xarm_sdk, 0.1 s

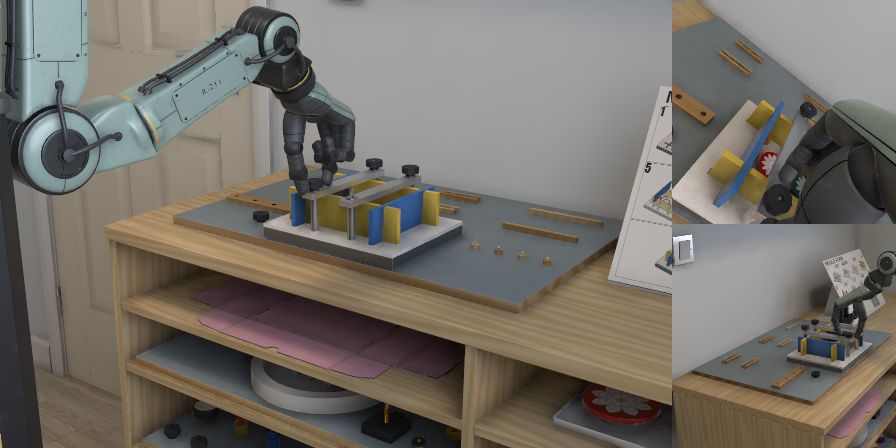R 471 35 122, 0 0 -100, 99 17 0, 23, tips 19 27 148, 20 85 150, 8 52 88, -13 48 78. Base. Camera -442 -1012 495, 64 70 -31, 74 -68 0
arm.set_servo_cartesian([471.4, 34.7, 122.1, 180.0, 0.0, 99.8])
arm.set_gripper_position(169)
arm.move_thumb(18.6, 26.7, 148.0)
arm.move_index(20.2, 85.5, 149.6)
arm.move_middle(8.3, 51.9, 87.6)
arm.move_ring(-13.4, 48.2, 77.9)
base.move(0.0, 0.0, 0.0)

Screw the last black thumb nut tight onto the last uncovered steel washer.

arm.set_servo_cartesian([471.7, 35.1, 132.2, 180.0, 0.0, 99.7])
arm.set_gripper_position(170)
arm.move_thumb(19.4, 27.5, 149.0)
arm.move_index(20.2, 86.0, 149.5)
arm.move_middle(8.3, 52.5, 89.4)
arm.move_ring(-13.4, 48.1, 79.2)
